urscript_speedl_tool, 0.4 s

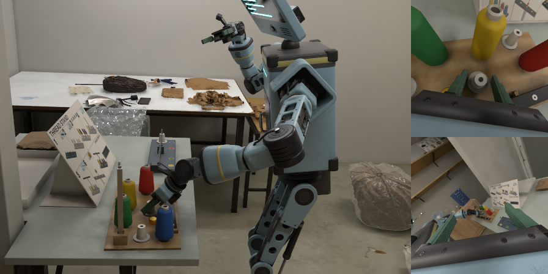R 50 214 1988, -52 13 -84, -74 41 53, 110. L -150 690 1253, -62 76 21, 33 0 94, 52. Base. Camera 724, 2 33 94, 100 -5 0

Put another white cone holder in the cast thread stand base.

speedl(in_tool([0.000, 0.000, 0.000, 0.00, 0.00, 0.00]), a=5) # right
rq_move(0) # right
speedl(in_tool([0.001, 0.000, 0.001, 0.00, 0.00, 0.00]), a=5) # left
rq_move(226) # left
set_base([0.000, 0.000, 0.000])
